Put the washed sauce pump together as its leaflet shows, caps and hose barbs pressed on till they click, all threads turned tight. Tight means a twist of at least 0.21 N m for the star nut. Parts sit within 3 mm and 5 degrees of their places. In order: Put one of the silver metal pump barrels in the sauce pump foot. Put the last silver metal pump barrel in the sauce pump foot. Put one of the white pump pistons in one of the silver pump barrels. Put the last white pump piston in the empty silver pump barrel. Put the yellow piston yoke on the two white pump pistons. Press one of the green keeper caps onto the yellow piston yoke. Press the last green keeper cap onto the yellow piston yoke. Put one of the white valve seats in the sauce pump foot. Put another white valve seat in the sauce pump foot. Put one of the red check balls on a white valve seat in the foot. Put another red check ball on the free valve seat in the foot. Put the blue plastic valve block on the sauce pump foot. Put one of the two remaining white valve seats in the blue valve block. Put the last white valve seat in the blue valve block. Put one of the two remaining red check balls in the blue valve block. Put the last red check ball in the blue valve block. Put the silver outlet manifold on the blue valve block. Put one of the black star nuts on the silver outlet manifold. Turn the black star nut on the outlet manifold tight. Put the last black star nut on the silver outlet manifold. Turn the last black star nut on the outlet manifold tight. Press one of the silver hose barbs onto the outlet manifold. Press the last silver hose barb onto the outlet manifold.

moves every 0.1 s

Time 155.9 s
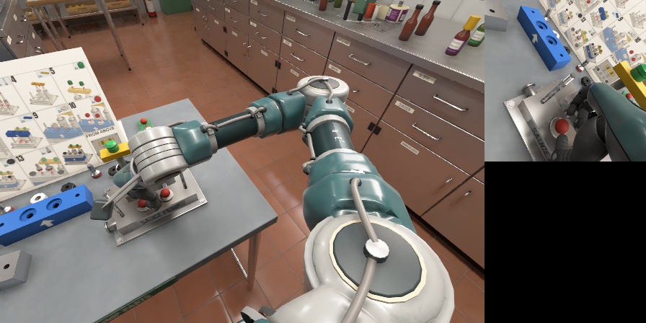C549 R443611320500600500412500548018t517524606i517570608m506544574r490541563l479540557e538564348 E453549

R500468498r500500502l500500502
R499457498r500500502
R496449498500501500500
R490449497500503500500r500499501l501499500
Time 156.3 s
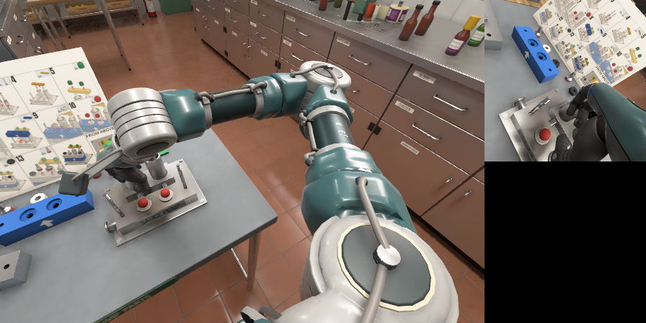C549 R442595320500600500413500549018t517524606i517570608m506544574r490541565l478540559e536558349 E453549

R476459496499506499500
R463472495499509499500
R458490496500510499500e450489498
R462504496501510500500e460495497
